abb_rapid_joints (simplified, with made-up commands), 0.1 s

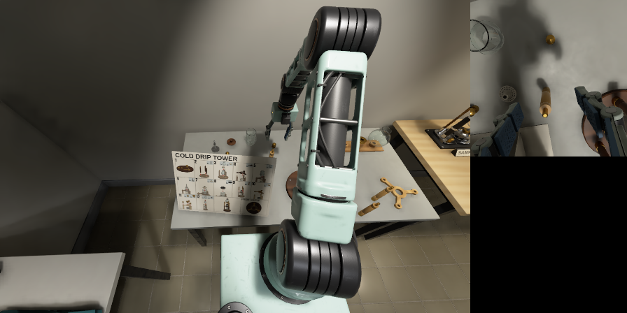R joints 10 49 1 90 -1 41 -8, 570 -90 912, 0 0 -100, -1 -100 0, 77. Torso joints 449. Base. Camera -8 133 1575, 58 -2 -82, -4 -100 0
MoveAbsJ [9.9,48.9,0.8,90.3,-1.2,41.1,-7.9], v10, fine, tool0;
g_MoveTo 76.8;
Set_torso [449.5];
Set_base [0.0,0.0,0.0];

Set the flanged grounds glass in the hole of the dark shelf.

MoveAbsJ [6.1,54.8,0.7,81.5,-0.9,43.6,-4.6], v400, fine, tool0;
Set_base [0.0,0.1,0.0];
